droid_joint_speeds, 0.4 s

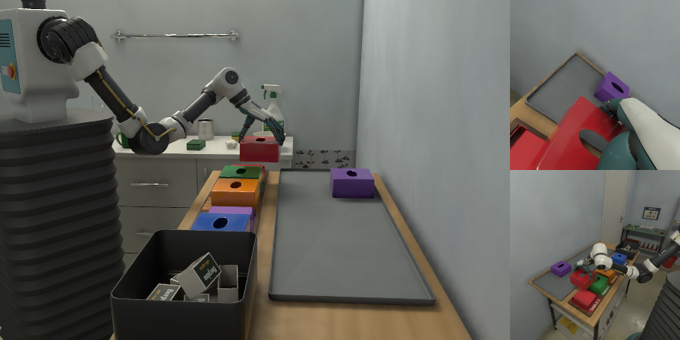R joints 25 12 95 -15 -94 43, 519 -380 146, 0 0 -100, 64 -77 0, 96, tips 16 -20 119, 21 113 120, 4 112 123, -12 112 119, -28 104 102. Torso joints 399. Base. Camera -570 -1445 486, 68 68 -28, 71 -71 -1

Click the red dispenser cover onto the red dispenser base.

[0.00, 0.02, 0.00, 0.02, 0.01, 0.01, 0.00, 0.000, 0.000, 0.000, 0.000, 0.000, 0.000, 0.000, 0.000, 0.000, 0.000, 0.000, 0.000, 0.000, 0.000, 0.000, 0.000, 0.026, 0.184, -0.004]
